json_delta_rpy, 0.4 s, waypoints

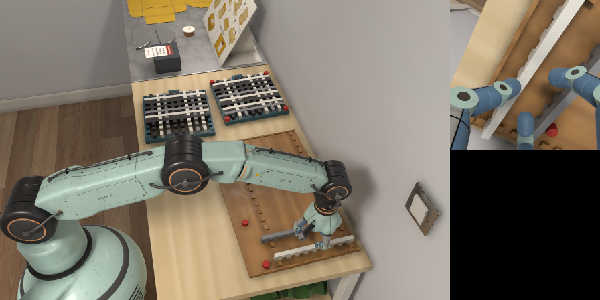R -580 -413 65, 0 0 -100, 73 -68 0, 38, tips 0 -13 147, 30 17 147, -29 17 147. Base. Camera -702 254 1073, 37 -59 -72, -85 -53 0

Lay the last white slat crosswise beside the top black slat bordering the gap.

{"arm": {"position": {"x": -2.5, "y": 2.1, "z": -28.6}, "rotation": {"roll": -0.3, "pitch": 0.4, "yaw": 0.0}, "thumb": {"thumb_x": 0.0, "thumb_y": 0.1, "thumb_z": 0.0}, "index": {"index_x": 0.0, "index_y": -0.1, "index_z": 0.1}, "middle": {"middle_x": -0.6, "middle_y": 0.3, "middle_z": -0.7}}, "base": {"forward": 0.1, "left": -0.1, "turn_left": 0.0}}
